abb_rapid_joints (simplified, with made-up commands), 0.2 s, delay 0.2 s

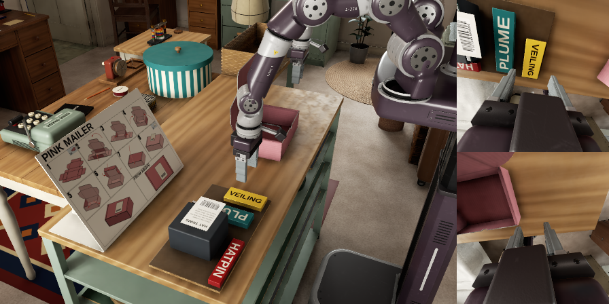R joints -1 34 29 95 0 21 -3, 444 -182 1042, 1 0 -100, 7 -100 0, 44. L joints 27 38 42 77 0 21 -27, 417 366 984, 1 1 -100, 0 -100 -1, 69. Torso joints 908. Base. Camera 57 1255 1689, 35 -75 -56, -91 -42 0
T_ROB_R: MoveAbsJ [-1.0,34.0,28.7,95.5,-0.4,20.9,-2.8], v10, fine, tool0;
T_ROB_R: g_MoveTo 44.2;
T_ROB_L: MoveAbsJ [26.5,38.4,42.3,77.5,0.0,21.0,-26.5], v10, fine, tool0;
T_ROB_L: g_MoveTo 69.4;
Set_torso [907.6];
Set_base [0.0,0.0,0.0];

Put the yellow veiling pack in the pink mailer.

T_ROB_R: MoveAbsJ [-1.0,34.2,28.7,95.3,-0.4,21.0,-2.7], v10, fine, tool0;
T_ROB_L: MoveAbsJ [26.7,46.2,42.3,72.4,0.0,19.0,-26.1], v200, fine, tool0;
Set_base [-0.1,0.0,0.0];
